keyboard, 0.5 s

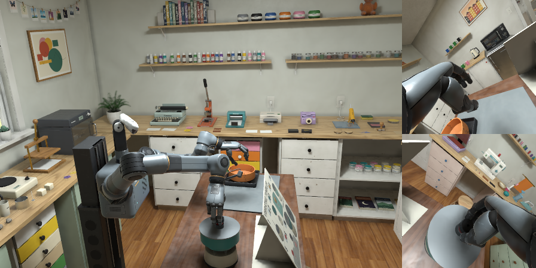R 36 751 1204, 0 100 1, -26 1 -97, 33, tips 16 20 124, 26 70 124, 6 68 124, -14 42 57. L 174 699 1665, 45 89 3, -89 45 -7, 44, tips 16 -17 123, 26 -77 125, 6 -77 125, -15 -77 121. Base. Camera 943, -1 31 95, 100 5 0

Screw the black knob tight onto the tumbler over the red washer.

R> d1 f1 s1 q57 z6 thumb 1 0 0 index 0 3 0 middle 0 6 0 ring 0 -1 9
